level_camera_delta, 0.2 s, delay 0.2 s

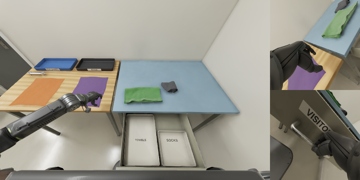R 175 786 -49, 0 100 9, 1 -9 100, 0, tips 14 41 101, 14 48 104, 6 37 53, -9 35 48, -18 35 43. L -245 549 359, 7 98 16, -42 17 -89, 28, tips 13 -12 105, 13 -67 105, 5 -36 63, -8 -34 56, -18 -33 50. Base. Head 0 50. Camera 834, 0 77 64, 100 0 0

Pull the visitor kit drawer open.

R500495499500500500500t500499500i500501500r500499500l500500500 L500500500500500500501t500501500i500500500m500500500r500500500l499500499 B500500500
